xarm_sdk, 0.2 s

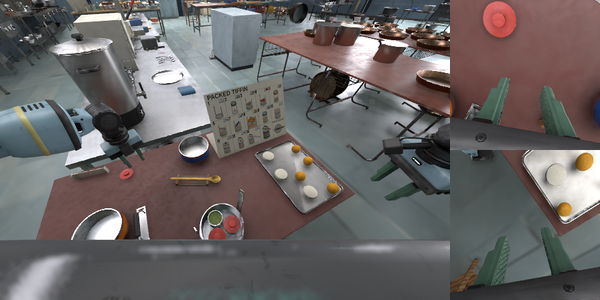R 310 -401 246, 0 0 -100, 100 4 0, 42. L 490 354 115, 0 0 -100, 70 -72 0, 40. Base. Head 0 49. Camera 131 0 588, 66 0 -75, 0 -100 0
right.set_servo_cartesian([309.9, -400.7, 245.7, 179.8, 0.0, 92.5])
right.set_gripper_position(321)
left.set_servo_cartesian([490.3, 353.6, 115.0, 179.9, -0.2, 44.2])
left.set_gripper_position(311)
base.move(0.0, 0.0, 0.0)
head.move(0.0, 48.7)

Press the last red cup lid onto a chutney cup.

right.set_servo_cartesian([309.8, -400.4, 245.8, 179.8, 0.0, 92.5])
left.set_servo_cartesian([494.3, 391.7, 96.0, 179.8, -0.2, 44.1])
head.move(0.0, 48.6)
